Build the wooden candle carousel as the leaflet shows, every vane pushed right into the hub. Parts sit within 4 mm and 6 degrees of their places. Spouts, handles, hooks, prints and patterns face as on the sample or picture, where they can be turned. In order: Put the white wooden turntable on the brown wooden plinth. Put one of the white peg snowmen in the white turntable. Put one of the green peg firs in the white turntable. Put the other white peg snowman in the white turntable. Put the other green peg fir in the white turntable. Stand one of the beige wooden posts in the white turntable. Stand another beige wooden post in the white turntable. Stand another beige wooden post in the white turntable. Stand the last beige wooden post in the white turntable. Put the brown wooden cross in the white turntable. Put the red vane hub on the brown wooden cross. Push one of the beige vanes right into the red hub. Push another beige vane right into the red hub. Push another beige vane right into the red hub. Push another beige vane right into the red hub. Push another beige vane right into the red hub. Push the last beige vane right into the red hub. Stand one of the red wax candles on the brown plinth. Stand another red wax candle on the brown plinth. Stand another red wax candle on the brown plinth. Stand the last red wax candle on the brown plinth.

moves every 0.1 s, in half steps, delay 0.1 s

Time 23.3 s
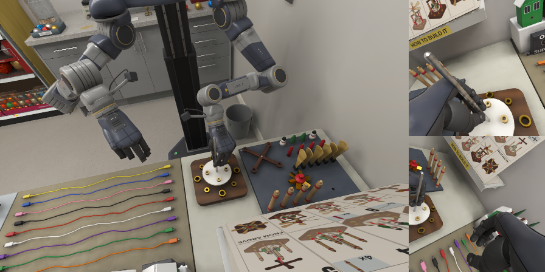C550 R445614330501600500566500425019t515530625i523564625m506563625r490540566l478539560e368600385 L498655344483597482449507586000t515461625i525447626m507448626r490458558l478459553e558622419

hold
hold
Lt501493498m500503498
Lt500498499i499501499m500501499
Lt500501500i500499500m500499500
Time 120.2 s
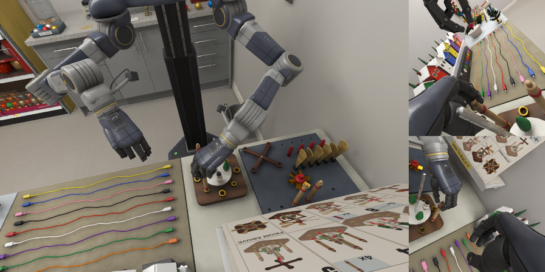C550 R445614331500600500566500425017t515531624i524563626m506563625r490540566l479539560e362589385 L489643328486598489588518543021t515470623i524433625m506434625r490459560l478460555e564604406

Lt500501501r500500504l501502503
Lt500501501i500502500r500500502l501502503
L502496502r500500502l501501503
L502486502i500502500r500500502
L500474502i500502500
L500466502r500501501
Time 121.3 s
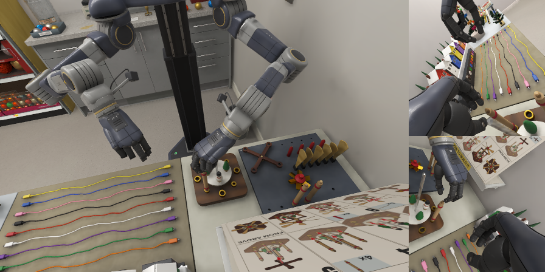C550 R445614331500600500566500425017t515531624i524563626m506563625r490540566l479539560e362590385 L492630327486599490587517547021t515471625i524436626m506435625r490460566l478461560e568598405

L596490485504466500500e535488531
L602502485504462500500
L600508485504462498500
L597508483504462498500
L599508483504462498500e521492525
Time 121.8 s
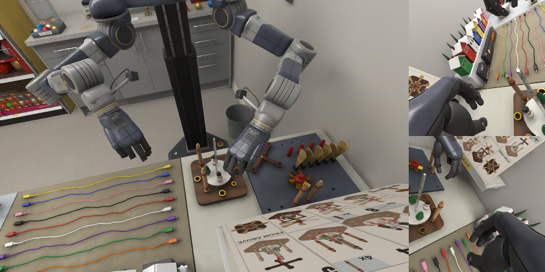C550 R445614331500600500566500425017t515531624i524563626m506563625r490540566l479539560e362590385 L518630322491599489567514573021t515471625i524435626m506435625r490460566l478461560e576596415

L603506483504462498500e519490523
L605506483504462498500e515490518
L605506481502462498500e512490514
L603510481502462498500e510490510
L597514483504464498500
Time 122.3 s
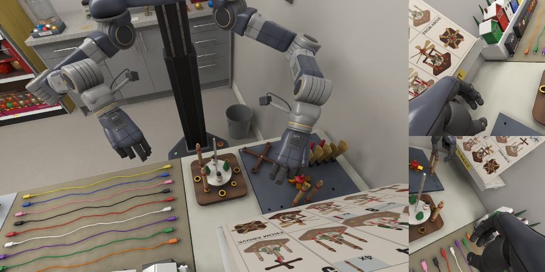C550 R445614331500600500566500425017t515531624i524563626m506563625r490540566l479539560e362590385 L547632317496599490537511592021t515471625i524435626m506435625r490460566l478461560e580594420

L580518487504468498500
L558520490502476498500
L530522497500486498500
L508522502
L500514502500498500500
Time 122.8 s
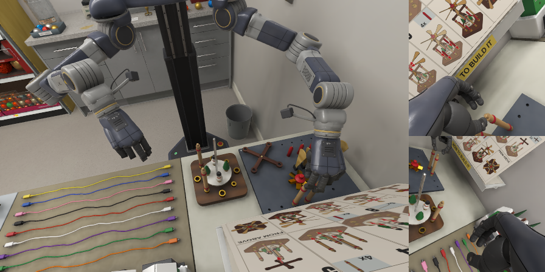C550 R445614331500600500566500425017t515531624i524563626m506563625r490540566l479539560e362590385 L563637314499600492516508598021t515471625i524435626m506435625r490460566l478461560e580594420

L498504502
hold
hold
L500506502
L500514504
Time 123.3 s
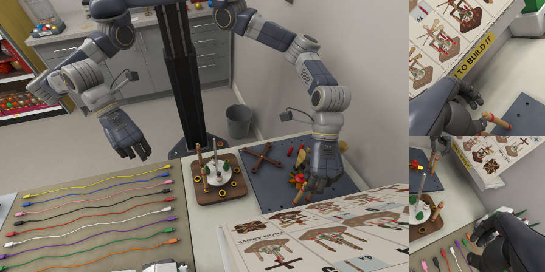C550 R445614331500600500566500425017t515531624i524563626m506563625r490540566l479539560e362590385 L564639314499600492515508599021t515471625i524435626m506435625r490460566l478461560e580596420

L500524504498500500500
L500530504e496512502
L500528504
L500520502
L498510502
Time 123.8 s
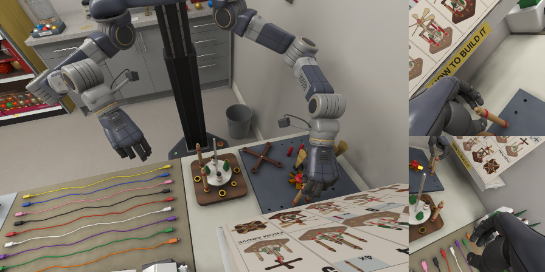C550 R445614331500600500566500425017t515531624i524563626m506563625r490540566l479539560e362590385 L564646314499600492515509599021t515471625i524435626m506435625r490460566l478461560e579598421

hold
hold
Lt500495500i500505500m500504500
L500498502i500506500m500505500
Lt500495500i500506500m500505500
Lt500495500i500506500m500505500
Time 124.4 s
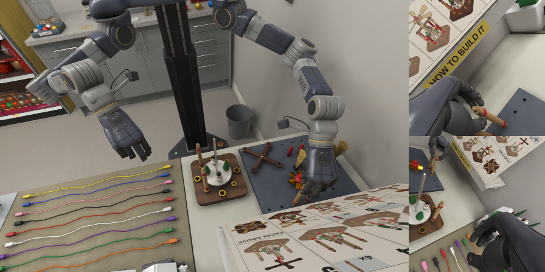C550 R445614331500600500566500425017t515531624i524563626m506563625r490540566l479539560e362590385 L564647314499600492515509598013t515467625i524440626m506439625r490460566l478461560e579599421

Lt500495500i500506500m500505500
Lt500500499i500501500m500505500
Lt501495498i499504498m500501499
Lt501488496i498506497m500503497r500500498l501499498
Lt502482494i498508497m500505497r500500497
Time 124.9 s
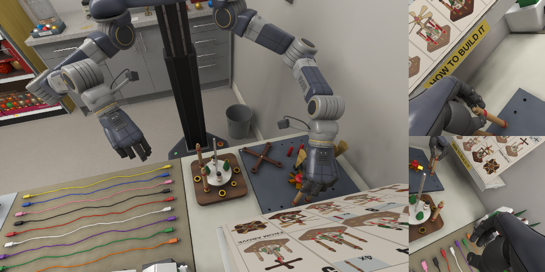C550 R445614331500600500566500425017t515531624i524563626m506563625r490540566l479539560e362590385 L564647314499600491515509598008t515466624i524443626m506443625r490460566l478461560e579599421

Ll501500497
Li499508497m500507497r500500497l501500497
Lt502485495i498509497r500500497
Li498509497r500500497l500500498
Lr500500497l500500498
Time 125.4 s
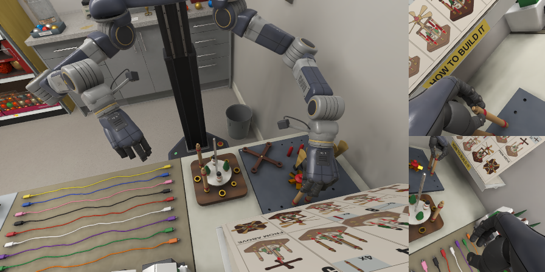C550 R445614331500600500566500425017t515531624i524563626m506563625r490540566l479539560e362590385 L564647314499600491515509598007t515464624i524443626m507442625r490460562l479461556e579599421

hold
L498496502t502484495m499508497r500499497l500499498
L498486502l500499498
L498476502t502483494m499508496r500499498
L494466504i498509497r500499498l500499498
L482458509
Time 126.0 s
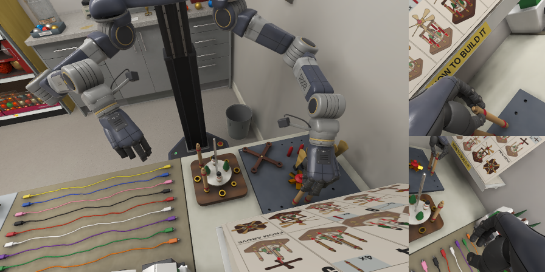C550 R445614331500600500566500425017t515531624i524563626m506563625r490540566l479539560e362590385 L563644314499600491515509599006t515464624i524444626m506442625r490459557l478460552e580597421

L455460519500500498500
L427466528m500509496r499498499l500499500e508486506
L411472535498500498500e506490504
L405476537496500498500e502496500
L401484539496500496500
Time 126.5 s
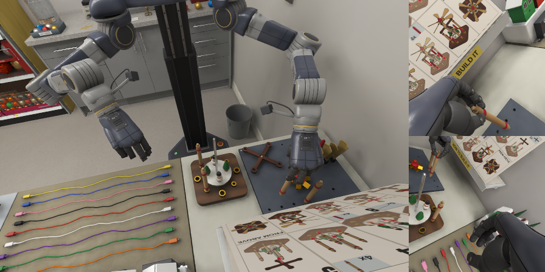C550 R445614331500600500566500425017t515531624i524563626m506563625r490540566l479539560e362590385 L547635320500599490515510598006t515463624i524444626m506442625r490457556l478458551e582595423

L401488539
L401490539498500498500
L403494537e481504471
L411504535
L427514528
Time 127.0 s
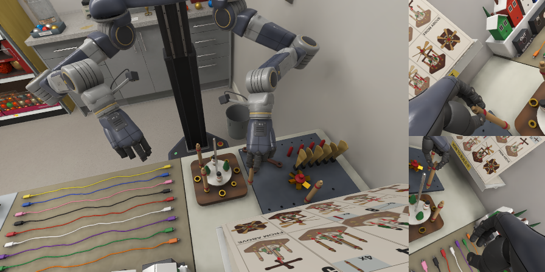C550 R445614331500600500566500425017t515531624i524563626m506563625r490540566l479539560e362590385 L523632329503599487515512598006t515463624i524444626m506442625r489457556l478458551e579596419

L457520519
L482522511
L496514504500502500500
hold
hold
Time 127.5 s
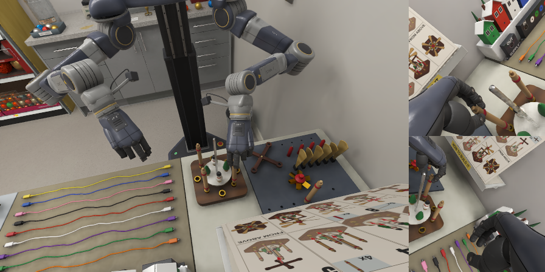C550 R445614331500600500566500425017t515531624i524563626m506563625r490540566l479539560e362590385 L512637333503599488516512598006t515463624i524444626m506442625r489457556l478458551e575600416

hold
L502502504498500502500
L502506504498500504500
L502506504
L502506502
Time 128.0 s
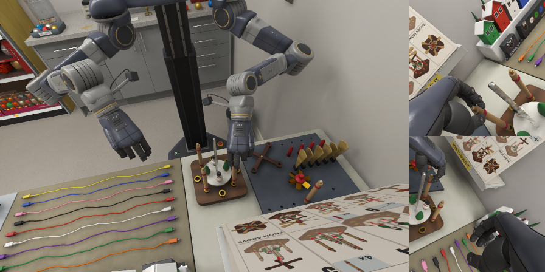C550 R445614331500600500566500425017t515531624i524563626m506563625r490540566l479539560e362590385 L513638333501599487516513598006t515463624i524444626m506442625r489457556l478458551e575602418

L500508502
L500510502
L500510502
L500508504
L500508504
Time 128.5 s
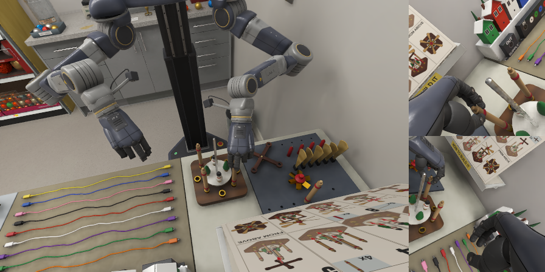C550 R445614331500600500566500425017t515531624i524563626m506563625r490540566l479539560e362590385 L513640333501599486516513598006t515463624i524444626m506442625r489457556l478458551e575603419

L500506502500500500500
hold
L500506502
Lt503482494i498510496m499510495
L500508504t503481493i498511496m499511495
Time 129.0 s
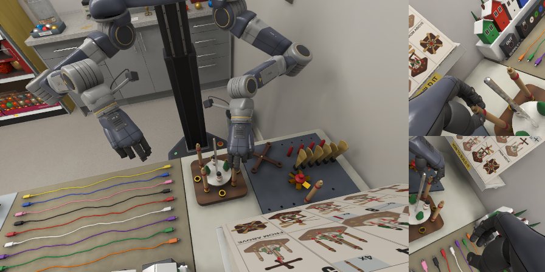C550 R445614331500600500566500425017t515531624i524563626m506563625r490540566l479539560e363590385 L513640333501599486516514598005t515463624i524444626m506442625r489457556l478458551e575603419

L500512504t503480493
L500516502e500500500
L500518502t503482493m500512494
L502522504i496512495
L502524504
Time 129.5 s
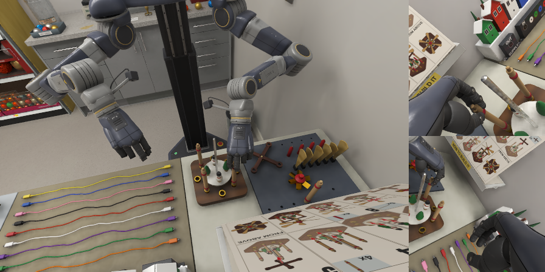C550 R445614331500600500566500425017t515531624i524563626m506563625r490540566l479539560e363590385 L512641333501599485516514598003t515461623i525444626m504441626r489457556l478458551e575603419

L502524504
L500524504
hold
L502520504t503482493i497511496m501511495
hold
hold
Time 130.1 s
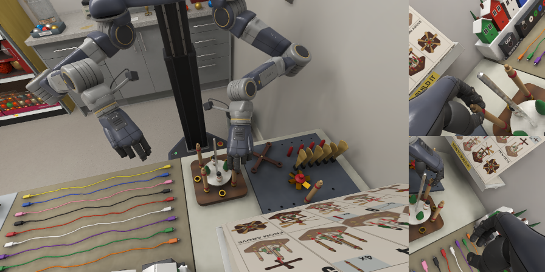C550 R445614331500600500566500425017t515531624i524563626m506563625r490540566l479539560e363590385 L512642333501599485516515598003t514460623i525443626m505441626r489457556l478458551e575604419

L502516504502498500500
L502510506500498500500
L502506508500500500500
L502502508500500500500t502487495i498509497m501509496
Lt501496499i499503499m500503499
L500502504t500501500i500499500m500499500
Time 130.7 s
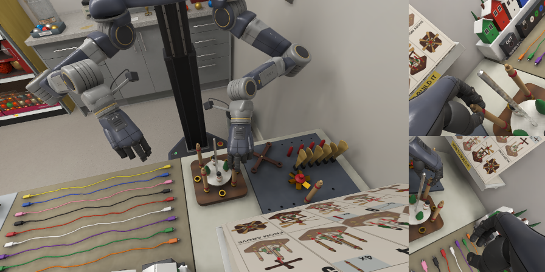C550 R445614330500600500566500425017t515531624i524563626m506563625r490540566l479539560e363590385 L513642334501599484515516598004t514460623i525443626m505440626r489457556l478458551e575605421

Lt500502500i499498500m499498500
L500502502t500503500i499497500m500497500
Lt500504500i499496500m500496500
L500500502t501509501i500493499m501494499r500502504l501502503
Lt501509501i499494499m501496499r500501503l500501503
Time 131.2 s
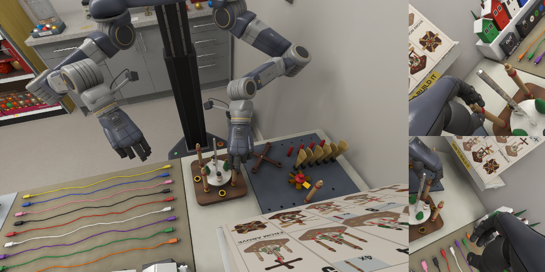C550 R445614331500600500566500425017t515531624i524563626m506563625r490540566l479539560e362590385 L513642334501599484515516598011t514463623i524439626m504437626r489457556l478458551e575605421

Lt501506501i500497499m501500499r500502507l500501504
Lt500502500i499500500m501502500r500500504
Lm501502500r500500504l501502504
L500498502i500501500r500500502
Lr500500502l501501503
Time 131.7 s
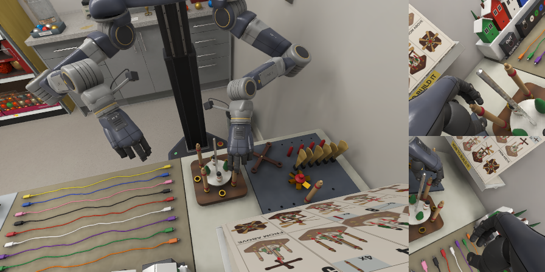C550 R445614331500600500566500425017t515531624i524563626m506563625r490540566l479539560e362590385 L513642334501599484515516598021t515471624i524435625m506435626r490459564l478461558e575605421

Lr500500502
L500496502
L500486502r500501501
L500476502
L500468502
L500462502e506478490
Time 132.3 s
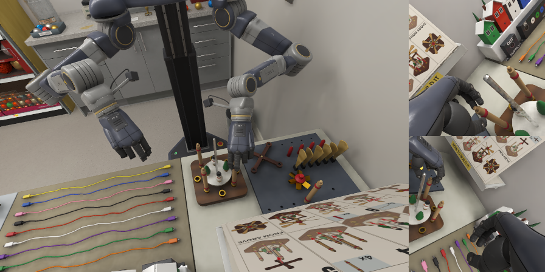C550 R445614331500600500566500425017t515531624i524563626m506563625r490540566l479539560e362590385 L513639334501599484515516598021t515471624i524435625m506435626r490460566l478461559e576604420

L504460502e508474490
L514462498e510476496
L544472489500498502500e516480511
L573484480e523482525
L593494475502498500500
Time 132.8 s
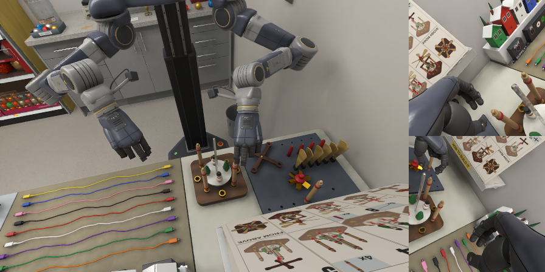C550 R445614331500600500566500425017t515531624i524563626m506563625r490540566l479539560e362590385 L522630331500599484514515598021t515471624i524435625m506435626r490460566l478461559e580597421

L603500473
L605504471504500502500
L603508471504500502500e513486516
L603510471504502500500
L603510471504502500500
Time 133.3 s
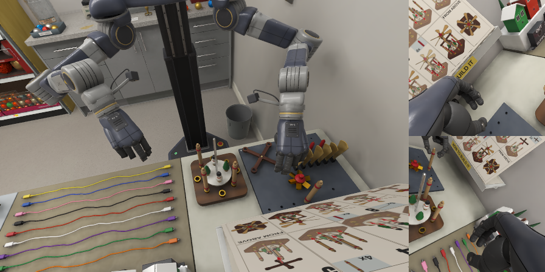C550 R445614331500600500566500425017t515531624i524563626m506563625r490540566l479539560e362590385 L547631324500599488514512598021t515471624i524435625m506435626r490460566l478461559e583594427

L601512473504502500500
L597514473504502500500
L581514477504500500500e493490478
L558514484
L532518493
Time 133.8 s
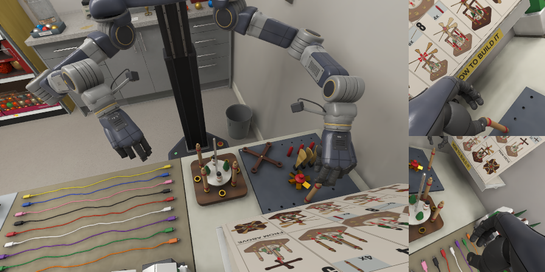C550 R445614331500600500566500425017t515531624i524563626m506563625r490540566l479539560e362590385 L573635316499600492515508599021t515471624i524435625m506435626r490460566l478461559e583592423

L508522502
L498514504
L498504502
hold
hold
hold
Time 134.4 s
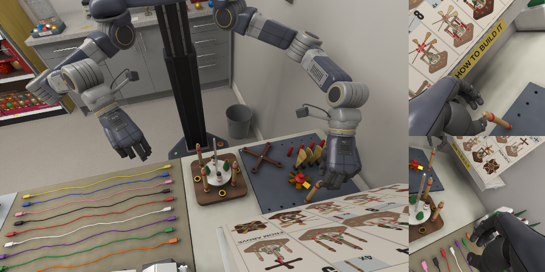C550 R445614331500600500566500425017t515531624i524563626m506563625r490540566l479539560e362590385 L575639316499600492515508599021t515471624i524435625m506435625r490460566l478461559e582594423

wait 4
L498506504
L498516504
L498526504
L500530504498500500500
L500526502
